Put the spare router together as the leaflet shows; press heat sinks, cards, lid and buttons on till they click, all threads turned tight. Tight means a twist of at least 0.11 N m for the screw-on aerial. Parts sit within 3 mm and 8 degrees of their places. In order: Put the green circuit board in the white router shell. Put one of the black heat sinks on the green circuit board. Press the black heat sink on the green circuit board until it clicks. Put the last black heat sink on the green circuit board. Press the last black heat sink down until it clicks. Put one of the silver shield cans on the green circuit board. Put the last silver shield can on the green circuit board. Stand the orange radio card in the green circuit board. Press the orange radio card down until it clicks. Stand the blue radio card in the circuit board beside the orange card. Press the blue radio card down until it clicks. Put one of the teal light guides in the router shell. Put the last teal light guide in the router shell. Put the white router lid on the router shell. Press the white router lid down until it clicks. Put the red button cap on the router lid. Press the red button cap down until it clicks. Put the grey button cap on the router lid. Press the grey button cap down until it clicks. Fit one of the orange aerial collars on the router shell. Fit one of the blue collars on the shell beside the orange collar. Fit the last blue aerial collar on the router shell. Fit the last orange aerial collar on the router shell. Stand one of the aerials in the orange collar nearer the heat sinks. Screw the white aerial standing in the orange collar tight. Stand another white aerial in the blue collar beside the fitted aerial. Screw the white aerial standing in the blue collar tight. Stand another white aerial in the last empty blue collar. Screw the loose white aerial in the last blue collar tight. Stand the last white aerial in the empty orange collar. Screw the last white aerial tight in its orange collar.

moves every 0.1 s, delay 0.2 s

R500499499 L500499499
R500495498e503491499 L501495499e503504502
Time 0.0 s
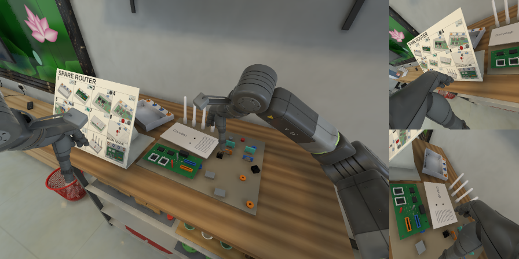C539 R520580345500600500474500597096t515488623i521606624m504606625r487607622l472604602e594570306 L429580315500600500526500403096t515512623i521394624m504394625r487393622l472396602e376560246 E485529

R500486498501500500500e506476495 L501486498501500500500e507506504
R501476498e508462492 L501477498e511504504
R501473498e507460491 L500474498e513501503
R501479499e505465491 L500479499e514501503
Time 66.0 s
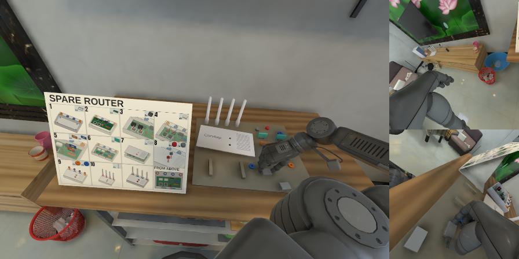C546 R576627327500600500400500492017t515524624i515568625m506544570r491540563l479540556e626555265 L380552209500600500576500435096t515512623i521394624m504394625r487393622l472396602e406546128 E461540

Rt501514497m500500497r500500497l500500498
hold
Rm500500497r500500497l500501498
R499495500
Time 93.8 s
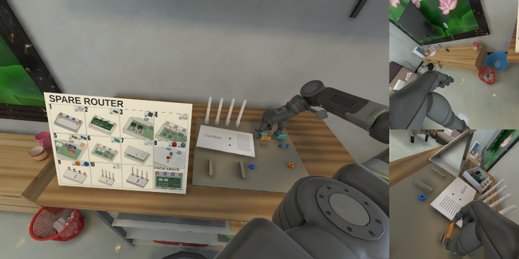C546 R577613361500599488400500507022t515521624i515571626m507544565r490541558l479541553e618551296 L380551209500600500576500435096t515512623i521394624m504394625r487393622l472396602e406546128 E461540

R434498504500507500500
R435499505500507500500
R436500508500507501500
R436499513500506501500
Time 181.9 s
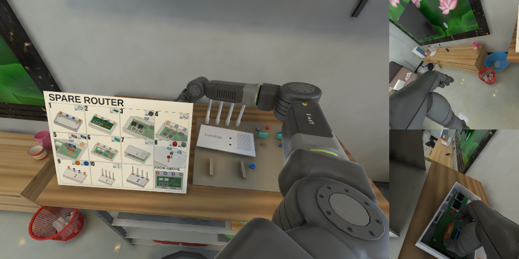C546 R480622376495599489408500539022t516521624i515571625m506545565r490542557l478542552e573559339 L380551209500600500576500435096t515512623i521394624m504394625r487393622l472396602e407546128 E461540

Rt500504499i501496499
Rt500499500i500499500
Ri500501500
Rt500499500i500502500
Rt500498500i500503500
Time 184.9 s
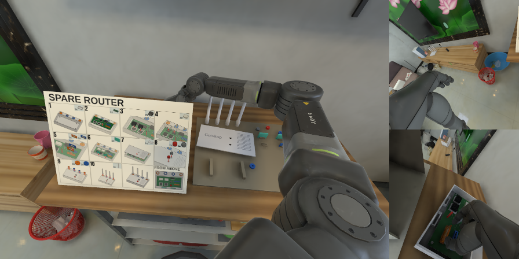C546 R480618376495599489408500539014t515525624i515566626m506544574r490540566l479539559e574558338 L380551209500600500576500435096t515512623i521394624m504394625r487393622l472396602e407546128 E461540

R500500500t500504500i501494500
Rt499505500i500494500
R500501500i500494500
Rt500505500i501494500
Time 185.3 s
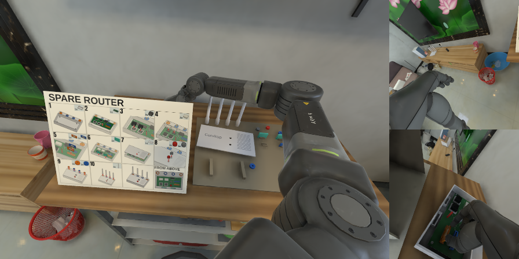C546 R480618376495599489408500539007t515529624i516560626m506544574r490540566l479539559e573558338 L380551209500600500576500435096t515512623i521394624m504394625r487393622l472396602e407546128 E461540

R501504500t500505500i501494500
R501507500t500505500i500495499
R500509500t500505500i500497499
R500510500t500505500
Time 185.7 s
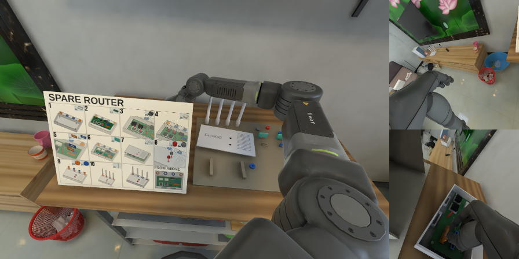C546 R480619376495599489408500539000t515536625i517552626m506544574r490540566l479539559e573559338 L380551209500600500576500435096t515512623i521394624m504394625r487393622l472396602e407546128 E461540

R500512500t500506500
R500514500t500504499i500501500
R500514500
Ri500501501
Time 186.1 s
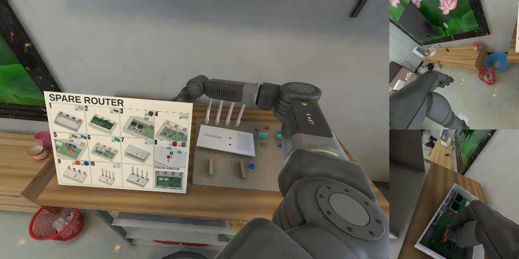C546 R480620377494599489408499539000t515537626i517549625m506544574r490540566l479539559e573560339 L380551209500600500576500435096t515512623i521394624m504394625r487393622l472396602e406546128 E461540

R501509500t500509497i500495498m500500499r500500499
R501505500t501517494i502486494m500500497r500500497l500500498
R501498500t501519493i503483493
R500492500m500500497r500500497l501500497
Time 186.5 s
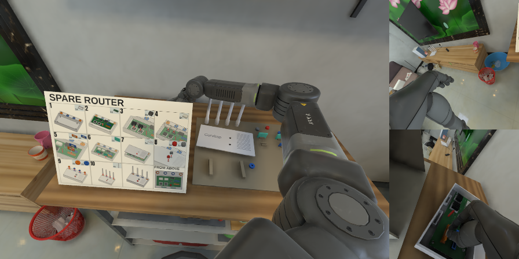C546 R480620377495599489408500539000t515539624i519549625m506544573r490540565l479539559e573560339 L380551209500600500576500435096t515512623i521394624m504394625r487393622l472396602e406546128 E461540

R499490500t501514495i497489495m500500497r500500497
Rt501501500i498501500m500500497l501500498
Rt502501499i500502500m500500497r499501498l500501498
R501499500t502501499m500500501r499501500l499501500
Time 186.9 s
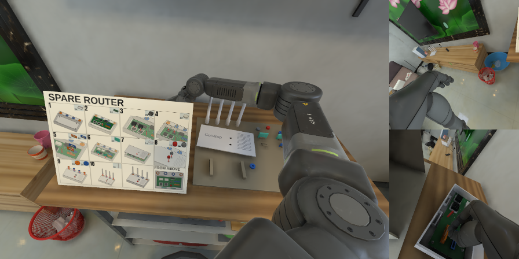C546 R480618376495599489408500539000t513539624i517548624m506544569r491540562l479539556e574559338 L380551209500600500576500435096t515512623i521394624m504394625r487393622l472396602e407546128 E461540

Rt502504498i501497499m500500501
hold
hold
R500497500t501497501i500504501m500500501r500500501l501499501
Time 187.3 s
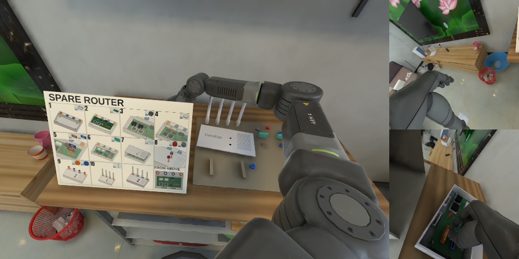C546 R480618376495599489408500539000t514539623i518551625m506544569r490541561l478540555e574559338 L380551209500600500576500435096t515512623i521394624m504394625r487393622l472396602e407546128 E461540

R502493501t500485501i498518502m500500503r500500502l500500502
R514486503500499500500t501477501i498526501m500500505r500499503l500500502e510492496
R529483504501497500500t500480500i498522499r500499503l500500502
R546488499501496500500r500500502
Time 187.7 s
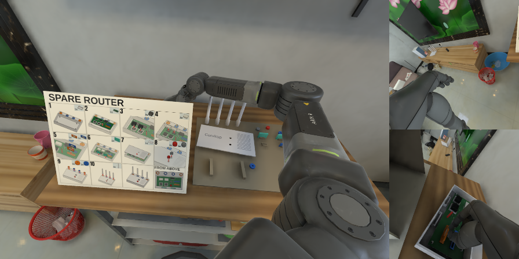C546 R481616376495599489408500539006t514531624i517561627m506544571r490541563l478540557e575558338 L380551209500600500576500435096t515512623i521394624m504394625r487393622l472396602e407546128 E461540

R558496492501495499500r500500502
R563501485501495499500l501500501
R563501480502495499500
R562502478502495499500t501501500l501499501
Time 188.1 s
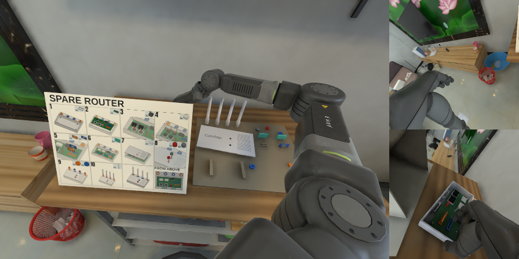C546 R499613375496599490406500534030t514516624i515578625m506544574r490540566l478540558e591556330 L380552209500600500576500435096t515512623i521394624m504394625r487393622l472396602e407546128 E461540

R562501477501495499500
R562502478501495499500
R562502479501495499500e535494456
R563502482501494499500e529498458
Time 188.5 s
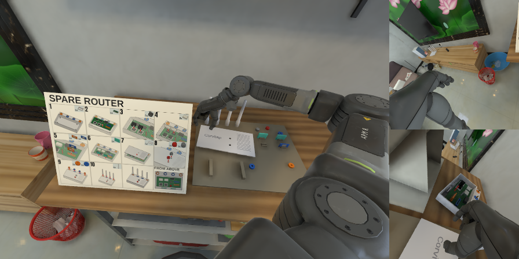C546 R526614366498600493404500527030t515516624i515578625m506544574r490540566l479539560e607554314 L380552209500600500576500435096t515512623i521394624m504394625r487393622l472396602e406546128 E461540

R562501486501494500500e523498461
R564502492501494500500e518497466
R565503496501495499500e514498470
R565502499501495499500e511501474
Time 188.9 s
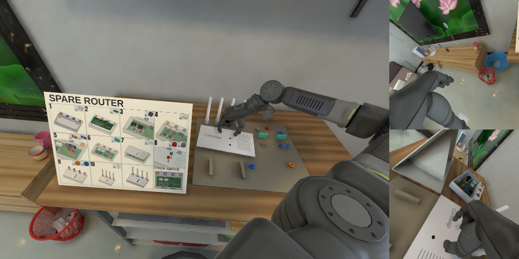C546 R548614361498600495402499521029t515516624i515578625m506544574r490540566l479539560e618552298 L380551209500600500576500435096t515512623i521394624m504394625r487393622l472396602e406546128 E461540

R566502500502495499500
R564502500502494499500
R566502499502494499500
R565502499501494499500
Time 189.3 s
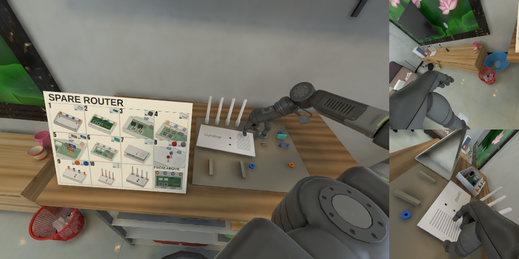C546 R578615360499600498401499513029t515516624i515578625m506544574r490540566l479539560e621552289 L380551209500600500576500435096t515512623i521394624m504394625r487393622l472396602e406546128 E461540

R564501499501495499500
R550501499501496499500
R536501500501497499500
R518500500
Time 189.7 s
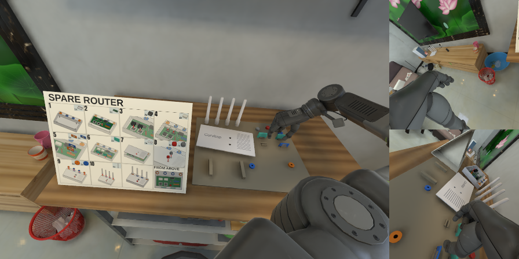C546 R600616360499600499400499507029t515516624i515578625m506544574r490540566l479539560e622553288 L380551209500600500576500435096t515512623i521394624m504394625r487393622l472396602e406546128 E461540

hold
hold
hold
hold
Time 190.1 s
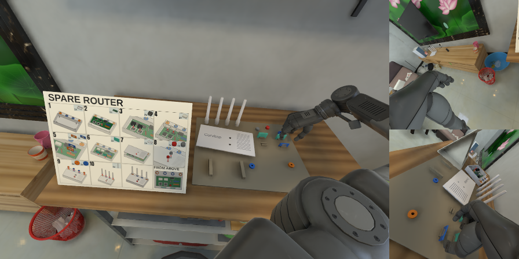C546 R607616360499600500400499505029t515516624i515578625m506544574r490540566l479539560e622553289 L380551209500600500576500435096t515512623i521394624m504394625r487393622l472396602e406546128 E461540

hold
hold
R498500501
hold
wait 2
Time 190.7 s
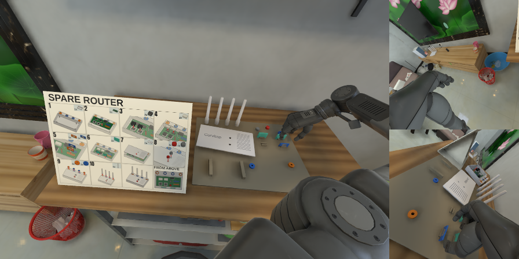C546 R606616360500600500400500505029t515516624i515578625m506544574r490540566l479539560e621553289 L380551209500600500576500435096t515512623i521394624m504394625r487393622l472396602e406546128 E461540

R499506500
R499514500
R499518500
R498516501
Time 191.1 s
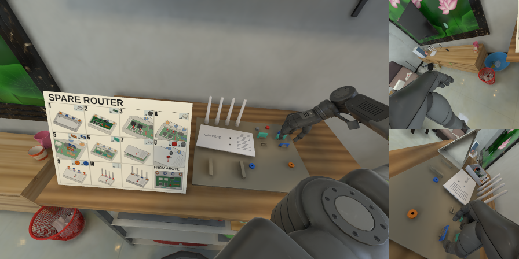C546 R606619360500600500400500505029t515516624i515578625m506544574r490540566l479539560e621554289 L380551209500600500576500435096t515512623i521394624m504394625r487393622l472396602e406546128 E461540

R498511501
R499507501
R499503500
hold
